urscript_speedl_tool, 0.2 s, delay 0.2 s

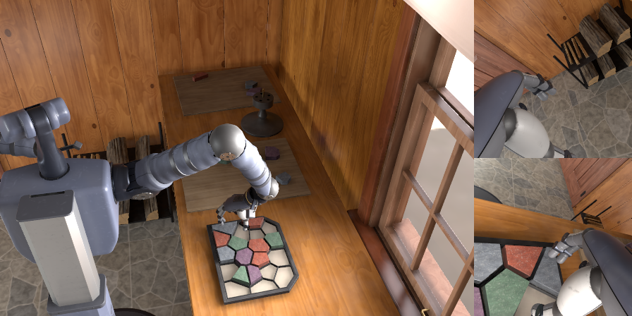R -14 1244 1126, -2 100 0, -93 -2 36, 67, tips 15 6 125, 23 88 125, 6 88 126, -10 41 66, -21 39 59. L -651 1198 1343, 0 100 0, 32 0 -95, 85, tips 15 3 125, 24 -97 125, 6 -97 126, -10 -40 66, -21 -39 59. Base. Camera 2143, 0 64 76, 100 0 0

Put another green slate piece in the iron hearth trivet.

speedl(in_tool([-0.205, 0.179, 0.007, 0.02, -0.01, 0.96]), a=5) # right
rq_move(77) # right
set_thumb([0.000, 0.000, 0.000]) # right
set_index([0.000, 0.000, 0.000]) # right
set_middle([0.000, 0.000, 0.000]) # right
set_ring([0.000, 0.000, 0.000]) # right
set_little([0.000, 0.000, 0.000]) # right
speedl(in_tool([0.000, 0.000, 0.000, 0.00, 0.00, 0.00]), a=5) # left
rq_move(28) # left
set_thumb([0.000, 0.000, 0.000]) # left
set_index([0.000, 0.000, 0.000]) # left
set_middle([0.000, 0.000, 0.000]) # left
set_ring([0.000, 0.000, 0.000]) # left
set_little([0.000, 0.000, 0.000]) # left
set_base([0.000, 0.000, 0.00])
